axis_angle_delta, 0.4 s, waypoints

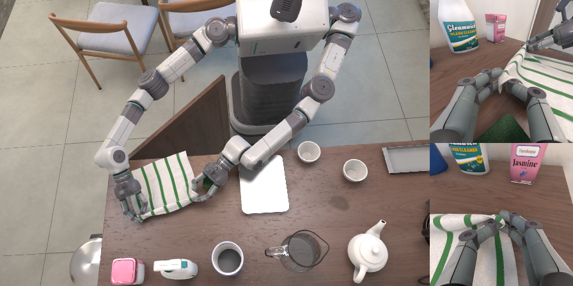R 864 -586 848, 78 26 -57, 31 -95 0, 0, tips 0 -5 146, 12 4 147, -12 1 147. L 808 -379 864, 64 -71 -29, -75 -67 1, 0, tips 0 5 144, 12 -6 146, -12 -4 146. Camera 1113 -227 1971, -42 -6 -91, 4 100 -8

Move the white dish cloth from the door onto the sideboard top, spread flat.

right position: 0.0 0.0 0.0; thumb: 0.0 2.5 -1.5; index: 0.0 -2.0 -1.1; middle: 0.0 -1.9 -1.1
left position: 0.0 0.0 0.1; rotation: 0.83 0.53 -0.17 0.8; gripper: 1.3; thumb: 0.0 1.2 0.2; index: 0.0 -1.0 0.0; middle: 0.0 -1.2 0.1
